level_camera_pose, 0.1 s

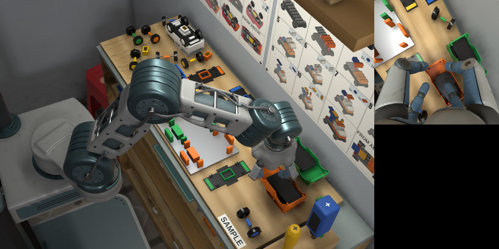R 218 1027 706, 7 96 27, 71 14 -69, 60, tips 0 -39 157, 39 0 157, 0 40 157, -39 0 158. Base. Camera 1135, 0 78 63, 100 0 0
R555757427507596527571514431060t500500500i500500500m500500500r500500500 B500500500

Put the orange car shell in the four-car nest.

R555756426507596527571514431063t500497500i504500500m500503500r497500500
